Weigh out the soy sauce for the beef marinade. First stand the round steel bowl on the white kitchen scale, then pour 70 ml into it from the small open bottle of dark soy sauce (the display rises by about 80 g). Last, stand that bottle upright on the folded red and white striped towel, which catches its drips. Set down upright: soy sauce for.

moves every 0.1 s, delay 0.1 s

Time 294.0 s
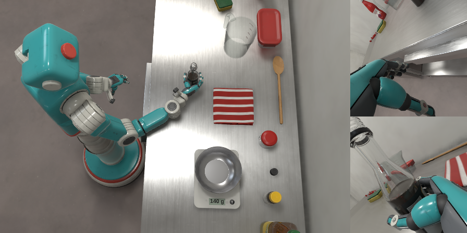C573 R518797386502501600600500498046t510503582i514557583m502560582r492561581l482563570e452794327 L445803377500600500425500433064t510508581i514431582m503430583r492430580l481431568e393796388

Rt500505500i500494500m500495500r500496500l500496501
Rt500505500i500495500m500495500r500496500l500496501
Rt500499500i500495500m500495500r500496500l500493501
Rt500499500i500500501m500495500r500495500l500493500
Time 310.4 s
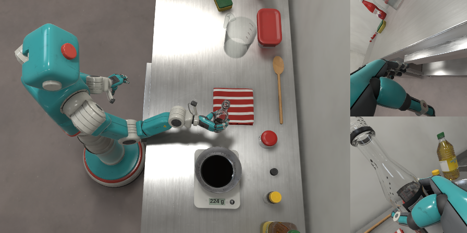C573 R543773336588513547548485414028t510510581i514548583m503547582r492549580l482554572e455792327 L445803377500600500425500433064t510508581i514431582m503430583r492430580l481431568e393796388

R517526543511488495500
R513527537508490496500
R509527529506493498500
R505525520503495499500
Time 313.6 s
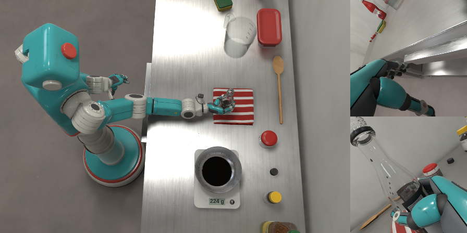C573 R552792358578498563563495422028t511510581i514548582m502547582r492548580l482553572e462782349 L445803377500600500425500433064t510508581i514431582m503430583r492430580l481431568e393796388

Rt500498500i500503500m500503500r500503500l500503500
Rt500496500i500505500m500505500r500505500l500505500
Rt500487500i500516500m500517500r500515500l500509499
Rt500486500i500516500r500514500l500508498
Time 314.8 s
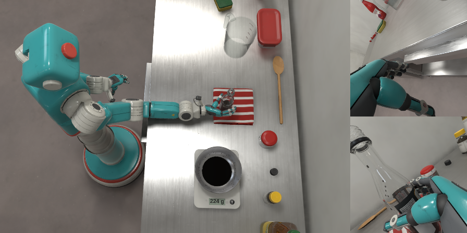C573 R549792354578499563562495422063t510494582i514568582m503568583r492568581l482567568e459786347 L445803377500600500425500433064t510508581i514431582m503430583r492430580l481431568e393796388

R471479478i500501500m500501500e477521458
R472472478e481513458
R474469481e486507462
R476470483e490502467
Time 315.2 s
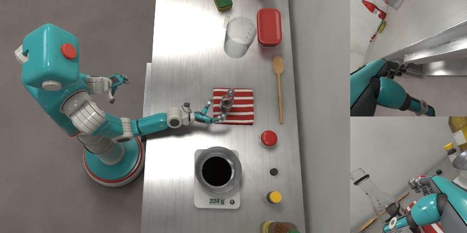C573 R537783345578499563563495422063t510492581i514570582m503570583r492570581l482569567e449795330 L445803376500600500425500433064t510508581i514431582m503430583r492430580l481431568e393796388

R481475487e494500475
R486482490
R492489494
R496495498
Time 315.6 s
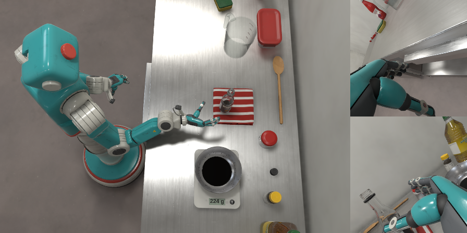C573 R531774341578499563563495422063t510492581i514570582m503570583r492570581l482569568e445795319 L445803377500600500425500433064t510508581i514431582m503430583r492430580l481431568e393796388

hold
hold
hold
hold
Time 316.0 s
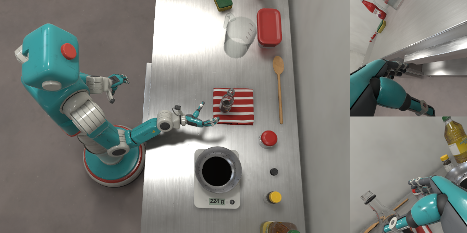C573 R530774340578499563563495422063t510492581i514570582m503570583r492570581l482569568e445795318 L445803377500600500425500433064t510508581i514431582m503430583r492430580l481431568e393796388

hold
hold
R499500500
hold
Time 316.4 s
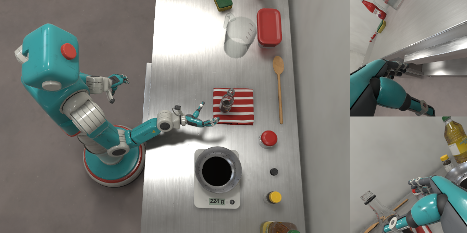C573 R530774340578499563563495422063t510492581i514570582m503570583r492570581l482569568e445795318 L445803377500600500425500433064t510508581i514431582m503430583r492430580l481431568e393796388

hold
hold
hold
hold
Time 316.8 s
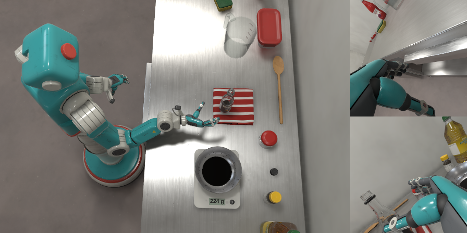C573 R531774340578499563563495422063t510492581i514570582m503570583r492570581l482569568e445795318 L445803377500600500425500433064t510508581i514431582m503430583r492430580l481431568e393796388

hold
hold
hold
hold
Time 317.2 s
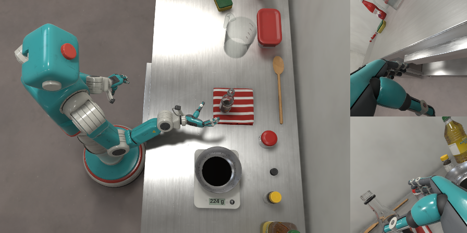C573 R531774340578499563563495422063t510492581i514570582m503570583r492570581l482569568e445795318 L445803377500600500425500433064t510508581i514431582m503430583r492430580l481431568e393796388

hold
hold
hold
hold
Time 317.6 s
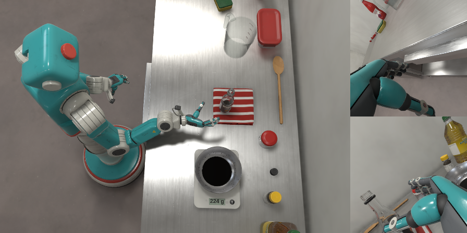C573 R531774340578499563563495422063t510492581i514570582m503570583r492570581l482569568e445795318 L445803377500600500425500433064t510508581i514431582m503430583r492430580l481431568e393796388

hold
hold
hold
hold
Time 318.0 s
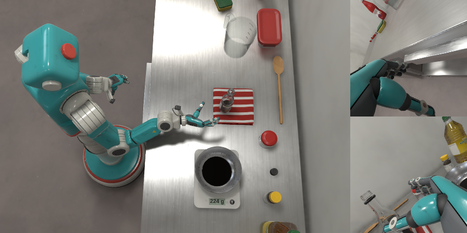C573 R531774340578499563563495422063t510492581i514570582m503570583r492570581l482569568e445795318 L445803377500600500425500433064t510508581i514431582m503430583r492430580l481431568e393796388

done
